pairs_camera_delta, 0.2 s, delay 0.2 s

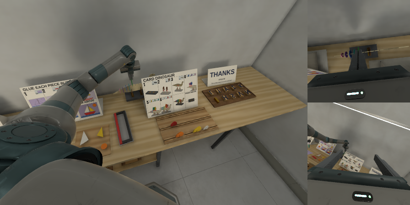R 477 38 137, -53 -59 60, 82 -54 19, 128. L -172 -185 913, -12 33 94, 95 -23 20, 2. Base. Head 27 49. Camera 776, 0 -65 -76

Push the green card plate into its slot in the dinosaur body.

R: position x=+0 y=+0 z=+0 | L: position x=+0 y=+13 z=+16 grip=-2 | base forward=+0 left=+0 turn_left=+0.0
